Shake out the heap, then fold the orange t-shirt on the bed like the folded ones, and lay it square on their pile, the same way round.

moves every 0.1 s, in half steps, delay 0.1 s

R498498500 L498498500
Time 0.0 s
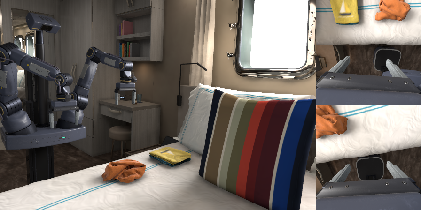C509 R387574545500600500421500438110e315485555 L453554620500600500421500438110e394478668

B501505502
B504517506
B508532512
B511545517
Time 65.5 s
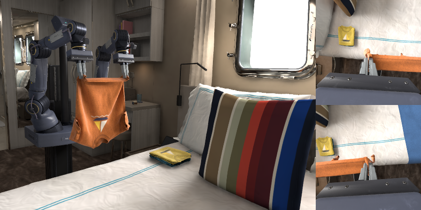C509 R414510534515598486429501429004e341477584 L460510579515598485429500429003e412476654

R501486498 L502488500
R482538521 L483538523e482486537
R468576537 L470576538e476476570
R461596544 L462596546e481478583
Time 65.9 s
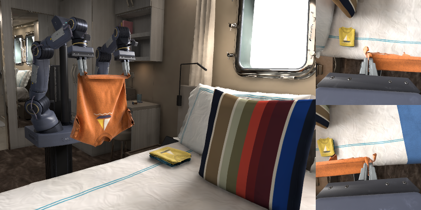C509 R415509533515598486429500429004e345478583 L460509578515598485429500429003e413478650

R464600546 L462600546
R475570533 L475570533
R487532515
R506480490 L508478492
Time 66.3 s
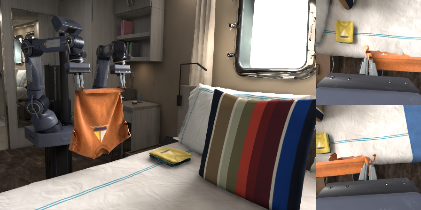C509 R408528541515598485429500429004e330475586 L453528586515598485429500429003e410474665

R522440470 L524440472
R533418457 L533418459
R534414455 L537412456
R534410455 L537410456
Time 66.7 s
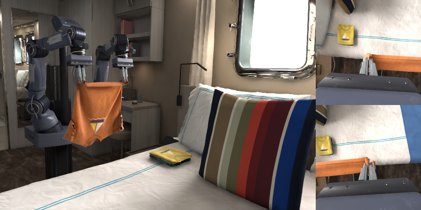C509 R412518536515598486429501429004e337476584 L457518581515598485429500429003e411475657

R524436470 L524438470
hold
R488518511 L489518513
R473556531e442474531 L474554535
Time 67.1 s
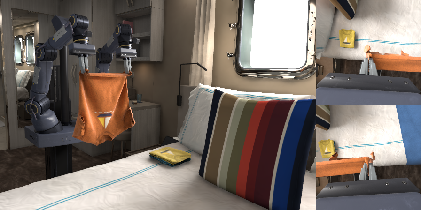C509 R417506530515598486429500429004e351481580 L463506574515598485429500429003e415480644

R462580546 L464580548
R460586549 L463586550
R462586546 L462586548
R471562534 L471562534
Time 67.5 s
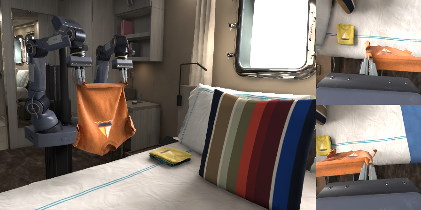C509 R410522538515598485429500429004e336476586 L456522583515598485429500429003e411475659

R486528518 L486528518
R504484493 L507484494
R519452475 L521450476
R517452475 L519450477
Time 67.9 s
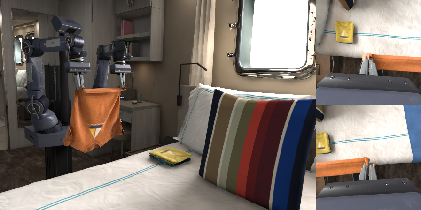C509 R409525540515598486429500429004e331475586 L454525585515598485429500429003e411474665

R507476488 L508474490
L500494500500502500500
L499498502
hold
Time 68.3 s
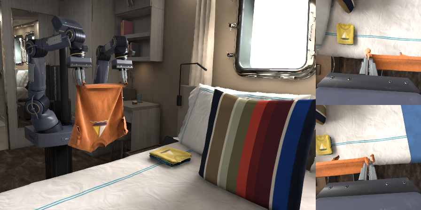C509 R411521538515598486429500429004e336476585 L456521583514598485429500430003e411475660

hold
hold
hold
hold
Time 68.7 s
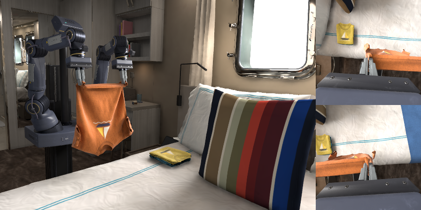C509 R411521537515598486429500429004e336476585 L456521582514598485429500430003e411475660

hold
hold
hold
hold
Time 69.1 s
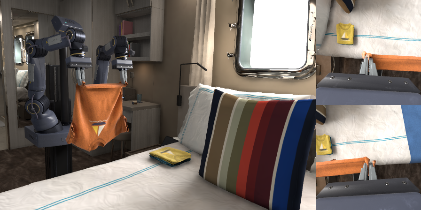C509 R411521537515598486429500429004e336476586 L456521583514598485429500430003e411475660

hold
hold
hold
hold
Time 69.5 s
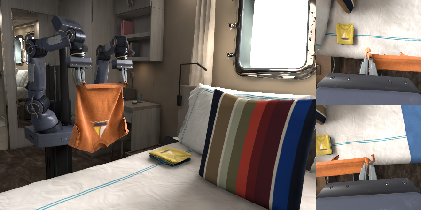C509 R411521537515598486429500429004e336476585 L456521583514598485429500430003e411475660

hold
hold
hold
hold
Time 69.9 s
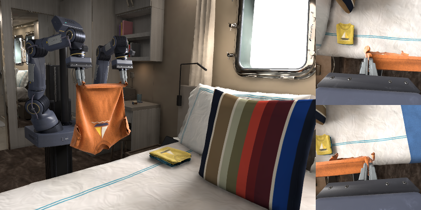C509 R411521537515598486429500429004e336476585 L456521583514598485429500430003e411475660

hold
hold
hold
hold
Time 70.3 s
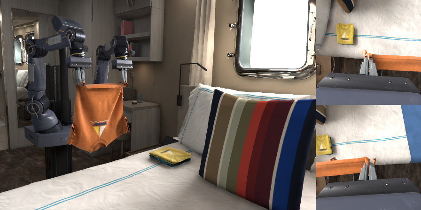C509 R411521537515598486429500429004e336476585 L456521583514598485429500430003e411475660

hold
hold
hold
hold
